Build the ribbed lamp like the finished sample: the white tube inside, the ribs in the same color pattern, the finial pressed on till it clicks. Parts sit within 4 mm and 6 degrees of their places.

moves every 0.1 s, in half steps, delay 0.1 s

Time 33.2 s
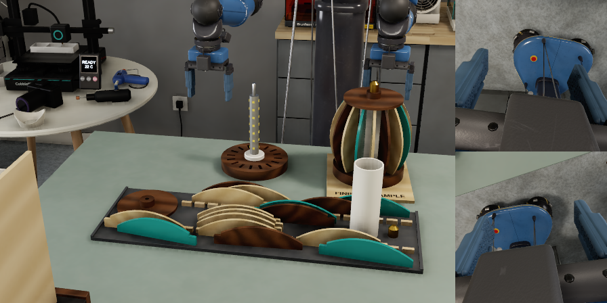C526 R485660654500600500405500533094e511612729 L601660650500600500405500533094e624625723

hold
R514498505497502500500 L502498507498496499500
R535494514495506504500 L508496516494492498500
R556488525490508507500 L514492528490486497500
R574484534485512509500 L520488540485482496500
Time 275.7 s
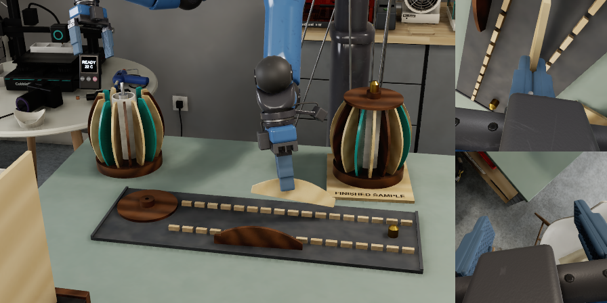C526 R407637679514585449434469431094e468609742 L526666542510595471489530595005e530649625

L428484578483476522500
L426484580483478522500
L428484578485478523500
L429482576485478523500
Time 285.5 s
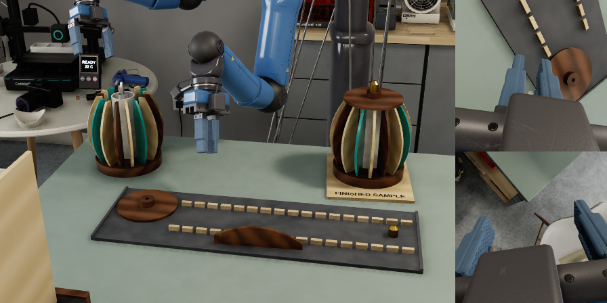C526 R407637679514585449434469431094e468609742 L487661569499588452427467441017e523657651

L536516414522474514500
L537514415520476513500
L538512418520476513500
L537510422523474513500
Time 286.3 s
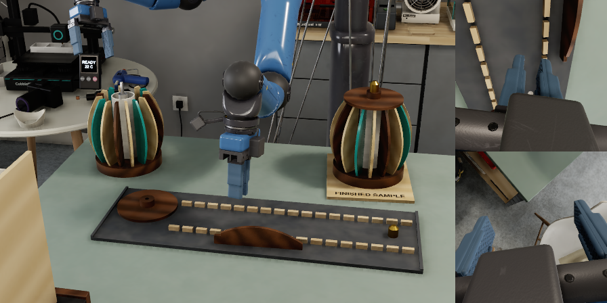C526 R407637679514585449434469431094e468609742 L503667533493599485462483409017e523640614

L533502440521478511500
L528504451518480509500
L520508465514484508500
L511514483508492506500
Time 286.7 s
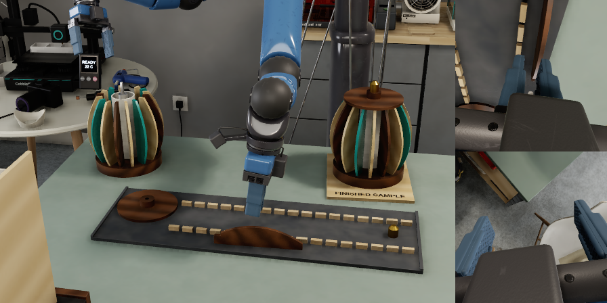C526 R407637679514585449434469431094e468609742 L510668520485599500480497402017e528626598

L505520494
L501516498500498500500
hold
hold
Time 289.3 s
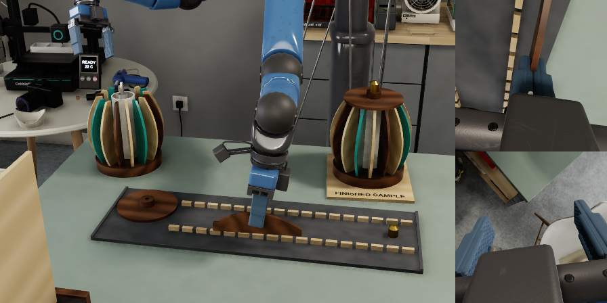C526 R407637679514585449434469431094e468609742 L510672519486599499480496402005e528625597

L471482564477518485500
L468486574476520482500
L466486580476522482500
L465486584475522483500
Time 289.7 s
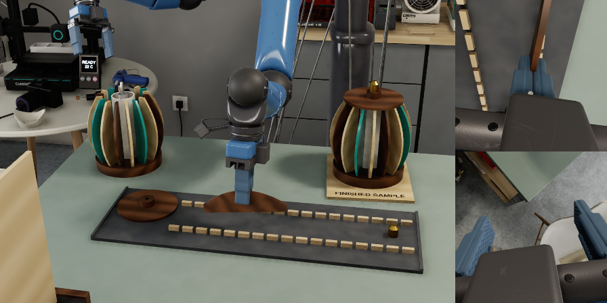C526 R407637679514585449434469431094e468609742 L504668534496598483465483408005e524640613

L464484586473522482500
L465484589475522481500
L465484592476522482500
L465484594476522482500
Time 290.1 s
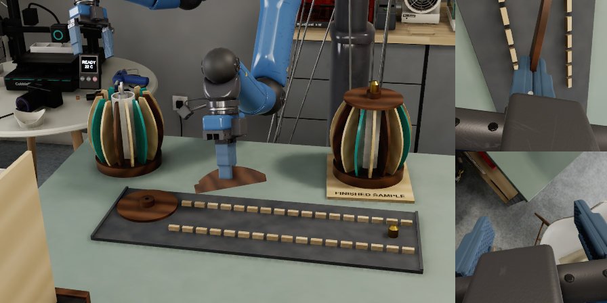C526 R407637679514585449434469431094e468609742 L496665553505593463448471420005e521652634

L466484597476522482500
L466486597476522482500
L467486596476522482500
L467486596476524482500
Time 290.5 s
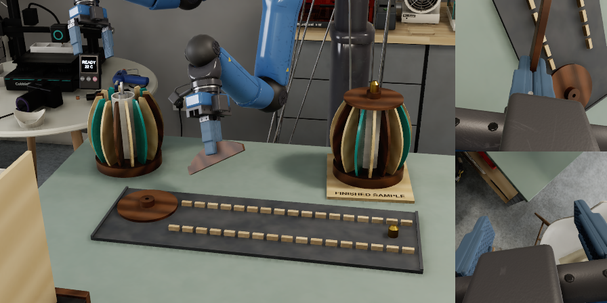C526 R407637679514585449434469431094e468609742 L489661575510583445431466436005e524658654

L465488594476524482500
L467488593475524483500
L467490593475522483500
L465492592475522483500
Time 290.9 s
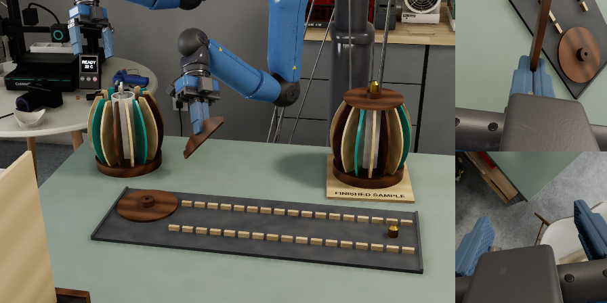C526 R407637679514585449434469431094e468609742 L482658596509570429417466456005e535660668

L465492589475524483500
L461492586475524483500
L459494587476522482500
L456494587476522482500
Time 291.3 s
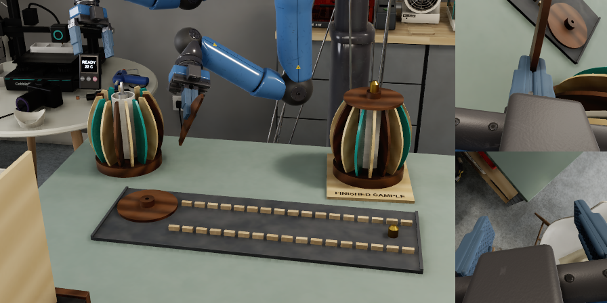C526 R407637679514585449434469431094e468609742 L474656616503554416407471478005e543660670

L451494586475522483500
L445494584473522482500
L436492580475520481500
L421490570475518481500
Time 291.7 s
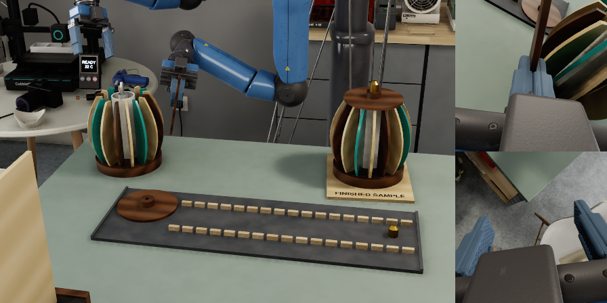C526 R407637679514585449434469431094e468609742 L463654634494536407402482499005e540660668

L409490559476516482500
L406492541479512481500
L412496516482508484500
L443504479489506491500
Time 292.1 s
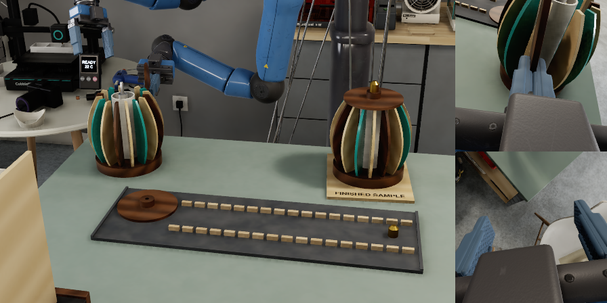C526 R407637679514585449434469431094e468609742 L443652646489520403401497511005e524659673

L475512451
L493514447
L498512456500500500500
L500508477
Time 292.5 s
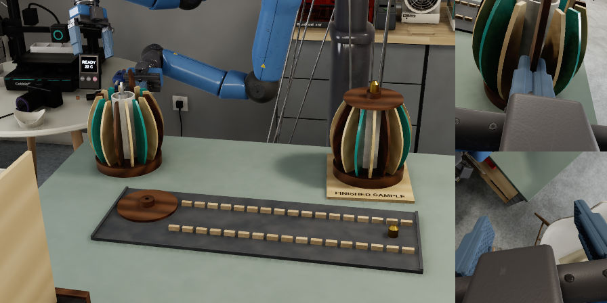C526 R407637679514585449434469431094e468609742 L438655636488517402401500513005e521659673

L499502494
hold
hold
L498504493
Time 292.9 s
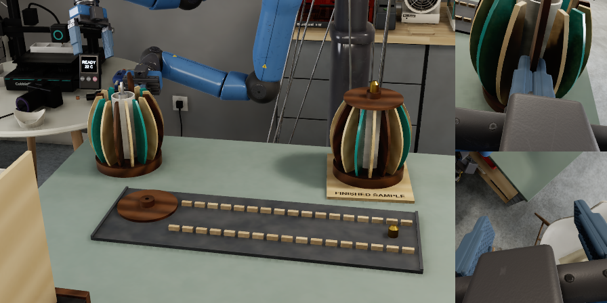C526 R407637679514585449434469431094e468609742 L437655635488517402401500513005e521659672

L497510488500498500500
L497514490
L498516496
L500514500
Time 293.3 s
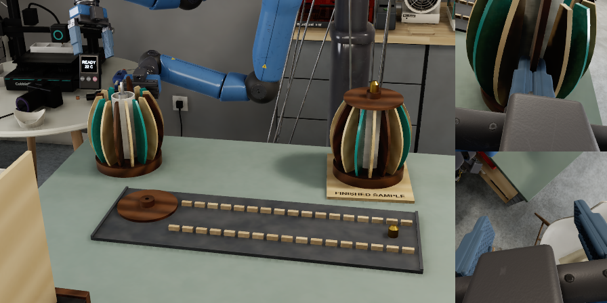C526 R407637679514585449434469431094e468609742 L437658633488517402401500512005e521659672

L502512501
L502512501
L502510501
L500508500
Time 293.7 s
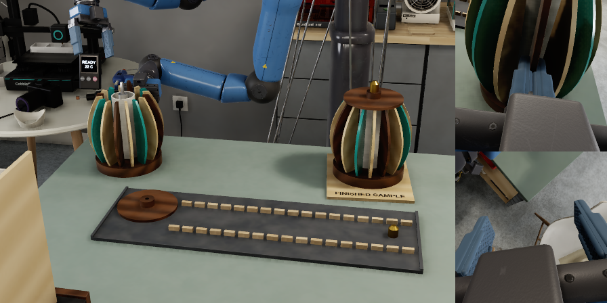C526 R407637679514585449434469431094e468609742 L437660633488517402401500512005e521659672

hold
hold
hold
L500504500
L499510502
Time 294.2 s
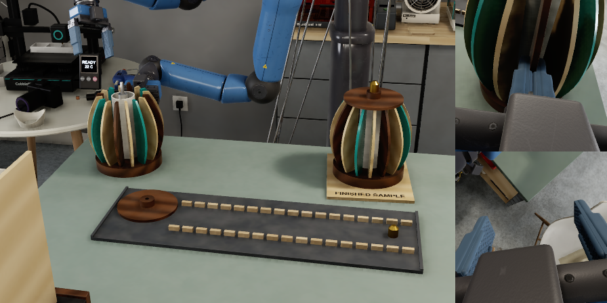C526 R407637679514585449434469431094e468609742 L437661633488517402401500512005e521659672

L499510502
hold
hold
hold
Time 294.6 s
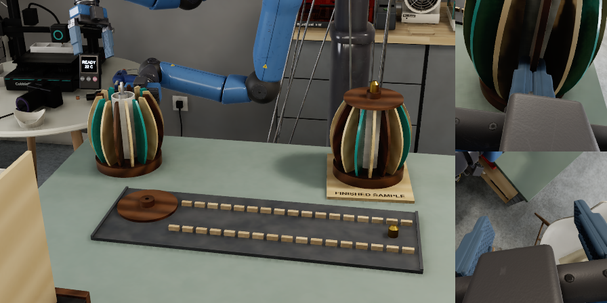C526 R407637679514585449434469431094e468609742 L437663633489517402401500512005e521659672

L502500501502500501512
hold
hold
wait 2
L500498500
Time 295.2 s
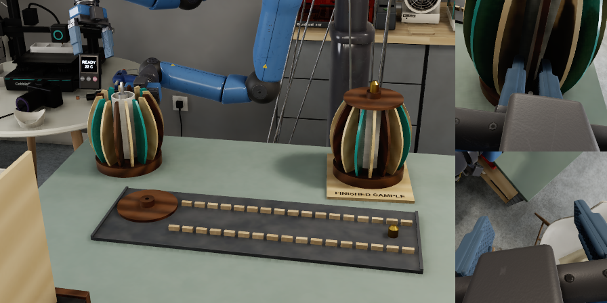C526 R407637679514585449434469431094e468609742 L437663633489517402401500512017e521659672

L501496511
L504492531
L514482544501502498533
L532470550504502498500
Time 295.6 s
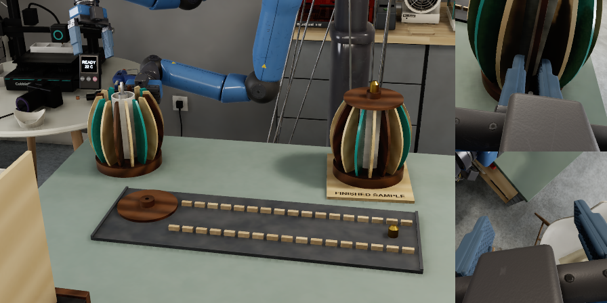C526 R407637679514585449434469431094e468609742 L438662637488518402401500512017e521659673

L555460537510502497500
L574452509515504497500
L584450479518504496500
L581452456518504496500
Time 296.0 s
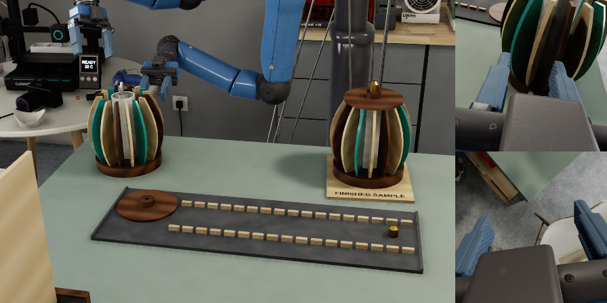C526 R407637679514585449434469431094e468609742 L451653643486527405401501515050e529660671

L572460439516502495500
L560470422516502495500
L548480411516502495500
L536488404516502495500
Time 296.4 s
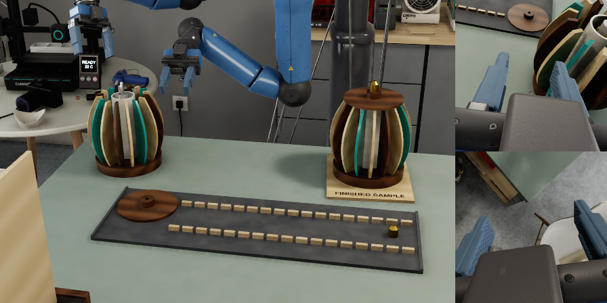C526 R407637679514585449434469431094e468609742 L465645628484540410402502518050e542660667

L522496399515502497500
L509500396514504498500
L498506395514504498500
L489510396514506498500
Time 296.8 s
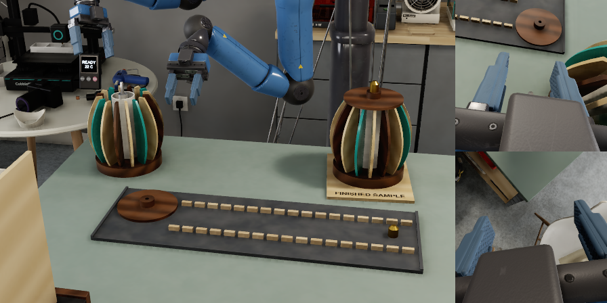C526 R407637679514585449434469431094e468609742 L470644606483551416402502521050e544660670

L485518395512506497500
L481524397512506497500
L476532401513508500500
L469540406513508500500
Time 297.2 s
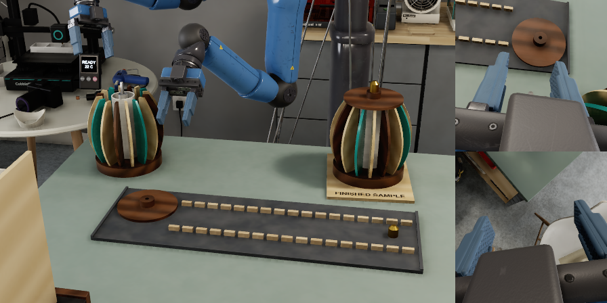C526 R407637679514585449434469431094e468609742 L466649583480560423403502526050e532660667

L462552415511506499500
L457562424511506499500
L460568437508506499500
L469566451506504499500
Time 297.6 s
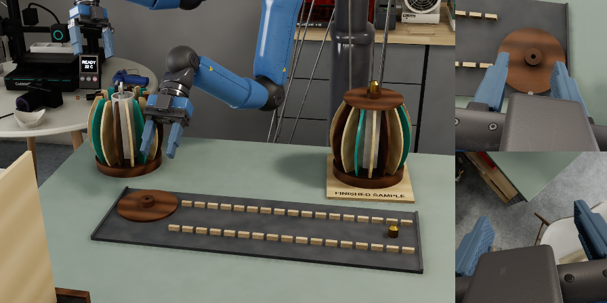C526 R407637679514585449434469431094e468609742 L458660565477567429405500531050e523658657

L478556466
L489542479
L496528489
L498512496
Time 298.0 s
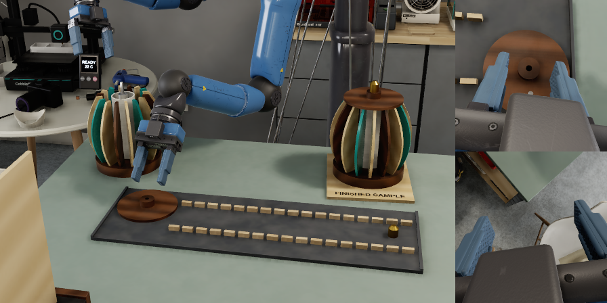C526 R407637679514585449434469431094e468609742 L454672559477568431405500532050e521657653

hold
hold
L495518494
L493536487501502498500
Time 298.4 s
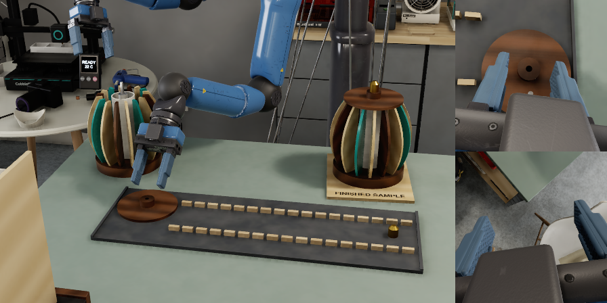C526 R407637679514585449434469431094e468609742 L454673558476568430405500532050e521657653

L495538484
L497532485
L496518492
hold
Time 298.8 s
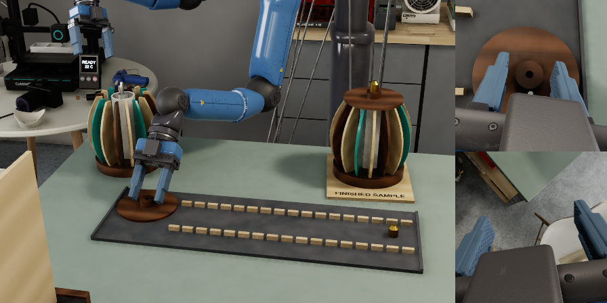C526 R407637679514585449434469431094e468609742 L452681555476569431406501533050e520657652

L502498501
L502498501502500501460
L502500501502500501460
L501500498500500500460
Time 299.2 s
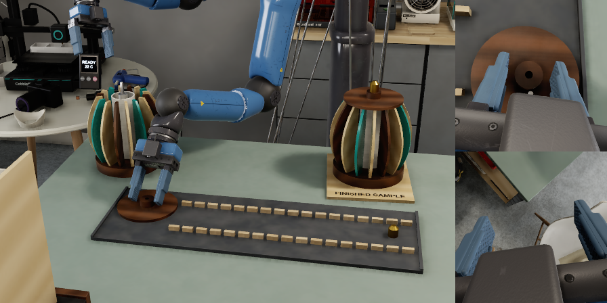C526 R407637679514585449434469431094e468609742 L452681555476569432406500533050e520657652

hold
L500498500
L502498501500500500463
hold
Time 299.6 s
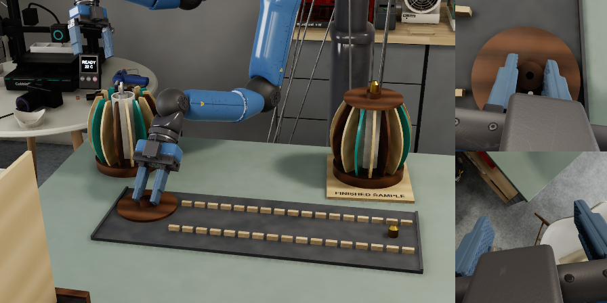C526 R407637679514585449434469431094e468609742 L452681555476569431406500533031e520657652

hold
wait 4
L500476500
L499452502
L495430509500504500500
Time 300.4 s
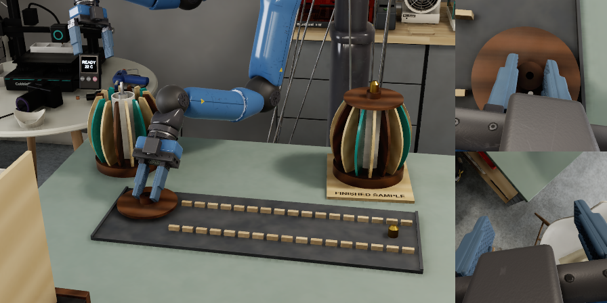C526 R407637679514585449434469431094e468609742 L452677555476569431406500533031e520657652

L493416520500508500500
L488406531501510498500
L485406539501514498500
L482410547503518500500
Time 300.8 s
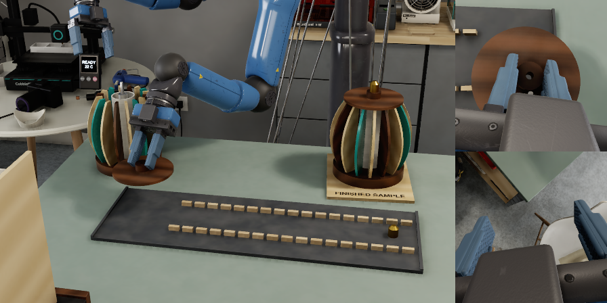C526 R407637679514585449434469431094e468609742 L450659560472569433408500539031e517656650

L481410554503520500500
L481414558502520501500
L477418563500522500500
L475426572500524500500
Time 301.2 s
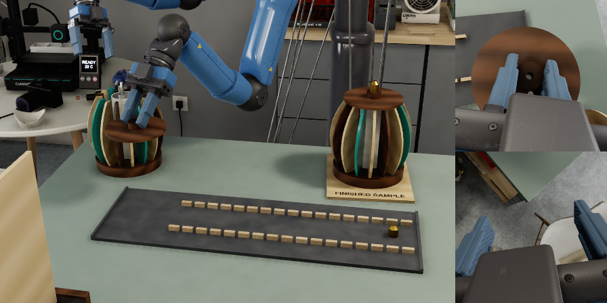C526 R407637679514585449434469431094e468609742 L446640572462570439415500552031e512654647

L473434578502526501500
L471444586502528501500
L468456594499530502500
L467472598499532502500
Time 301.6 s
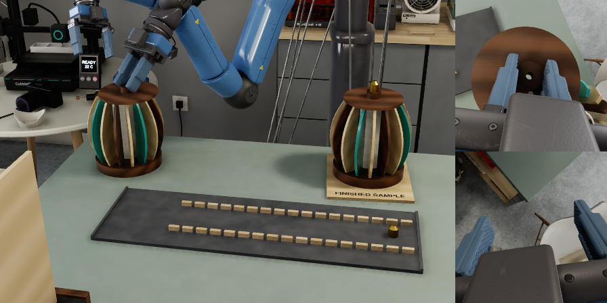C526 R407637679514585449434469431094e468609742 L440626590451570448427499568031e506652646

L467484598499532502500
L472498589499530502500
L480508573500524500500
L489518544500516500500
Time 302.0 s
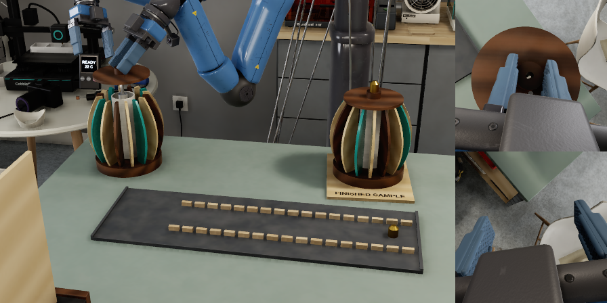C526 R407637679514585449434469431094e468609742 L434624610439568459444500583031e504653652

L495524519500508500500
L499516504
hold
hold
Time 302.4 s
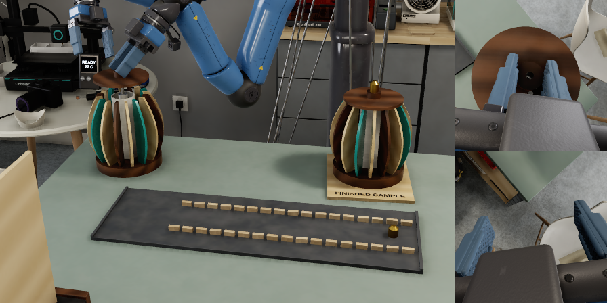C526 R407637679514585449434469431094e468609742 L433627614437568463449500586031e508654655

hold
L500504503
L500508503
L502510501
L502510501
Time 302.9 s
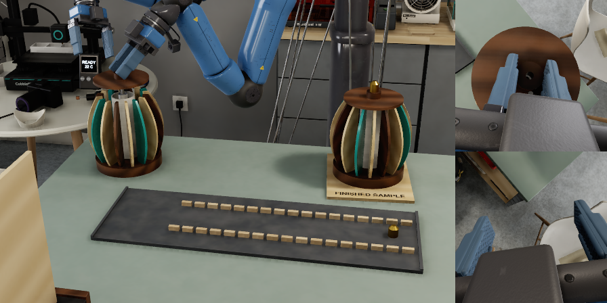C526 R407637679514585449434469431094e468609742 L433628614437569463449500586031e509655656

L500510500
L500510500
hold
hold
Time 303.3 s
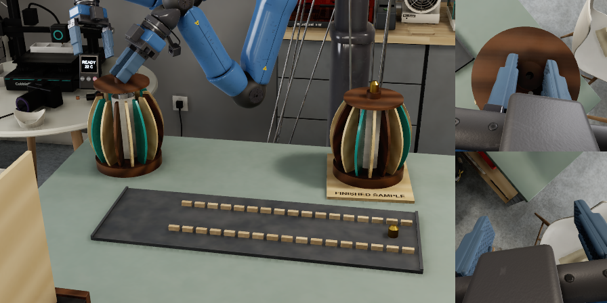C526 R407637679514585449434469431094e468609742 L433631614438569463449500586031e511656657

hold
L502510501
L502522501
L502526501
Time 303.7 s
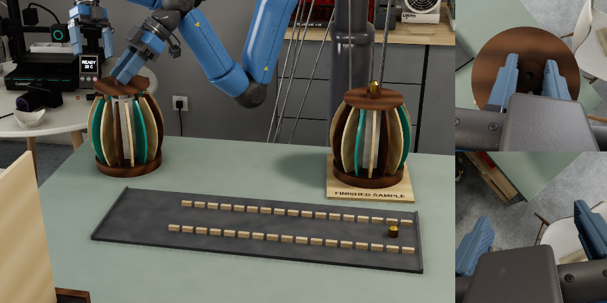C526 R407637679514585449434469431094e468609742 L433633614438568463449500586031e512656657

L502522501
L502514501
hold
hold
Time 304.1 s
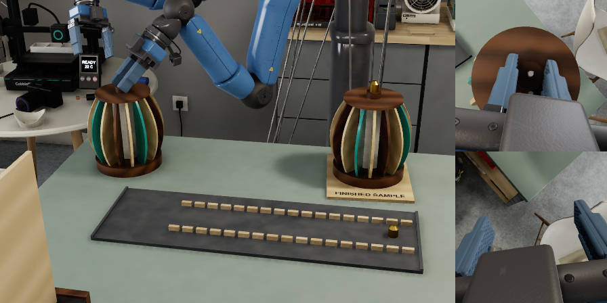C526 R407637679514585449434469431094e468609742 L433637614437568463449500586031e516657659

hold
L502498501500500500513
hold
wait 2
L500500500
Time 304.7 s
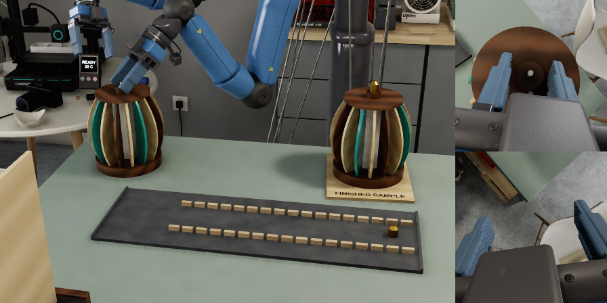C526 R407637679514585449434469431094e468609742 L433637615437568463449500586044e516657659

hold
L500488500
L500468500
L510458490501494498492
L529458469501484498500
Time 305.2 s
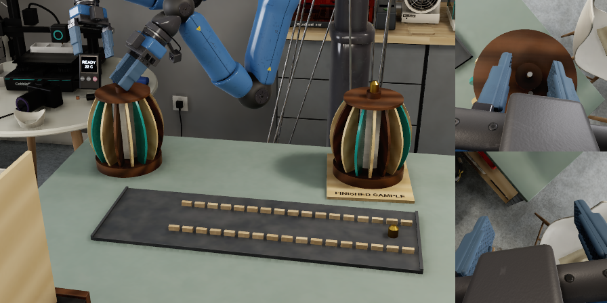C526 R407637679514585449434469431094e468609742 L433633614437568463449500586044e513657658

L546470450503474500500
L556486440503466500500
L560498435501462498500
L562506436501462498500
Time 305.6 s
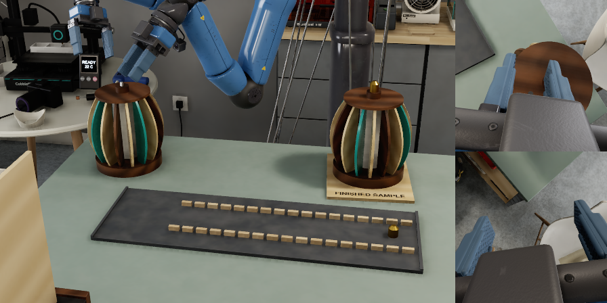C526 R407637679514585449434469431094e468609742 L442627605446570453434499575036e509655653

L565510439501464498500
L568512441500464500500
L573514445500462500500
L576514447501462498500
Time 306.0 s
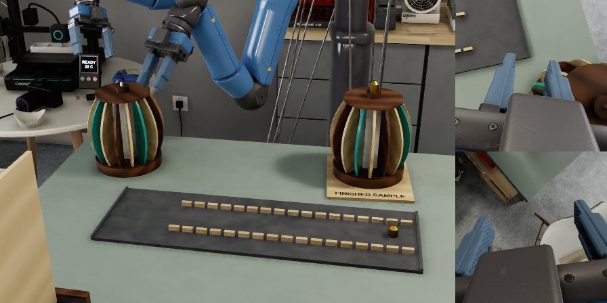C526 R407637679514585449434469431094e468609742 L456629591461570441416498554036e513655652

L577514448501462498500
L579516450500464500500
L579518450498464499500
L581518451500462497500
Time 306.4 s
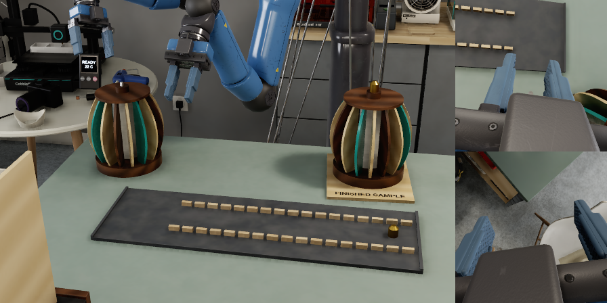C526 R407637679514585449434469431094e468609742 L473633579479571433404498528036e518656651

L579518452501462498500
L579518452500464500500
L579518452498464499500
L578518454500462497500
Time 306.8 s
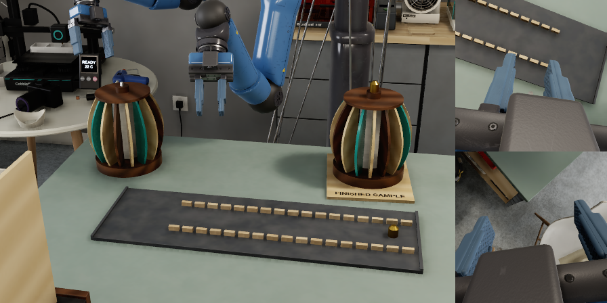C526 R407637679514585449434469431094e468609742 L491637568499571430400499500036e522657650

L578520454500462497500
L578520454501464498500
L578520454500464500500
L577520456498464499500
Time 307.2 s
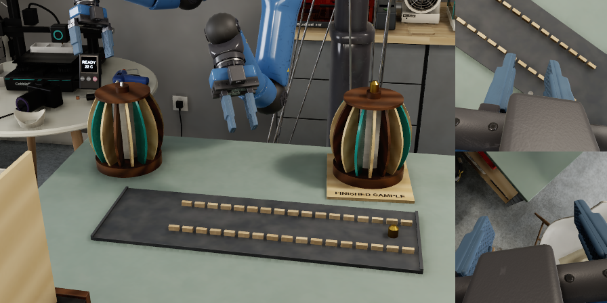C526 R407637679514585449434469431094e468609742 L508642558520572433404500472036e524656647

L578522457500462497500
L577522458500462500500
L577520458500464500500
L577520458498464499500
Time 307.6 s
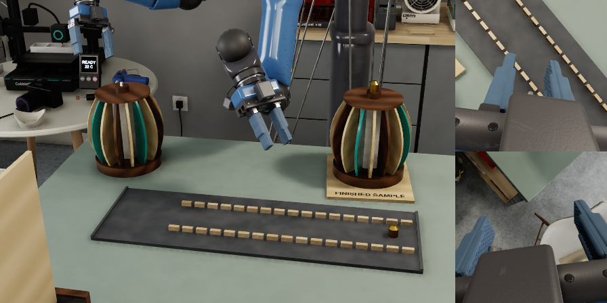C526 R407637679514585449434469431094e468609742 L526647548538571441416500446036e525655641

L576522460498464499500
L575524462500464500500
L575524464500464500500
L575524464500464500500
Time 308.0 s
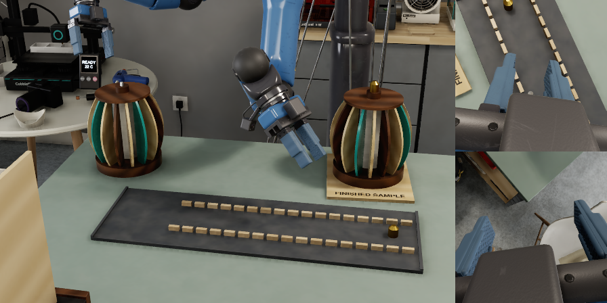C526 R407637679514585449434469431094e468609742 L543652539553571454434501425036e527652632

L575526464498464499500
L574528466498464499500
L573532468500464500500
L573538468500464500500
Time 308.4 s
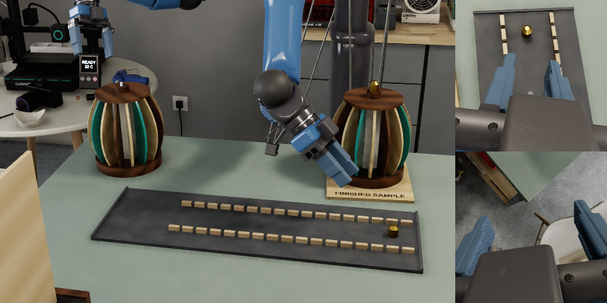C526 R407637679514585449434469431094e468609742 L560658531565571471458501409036e530647622

L566542473498468499500
L556546480498476499500
L541546486499486502500
L523538493499494502500
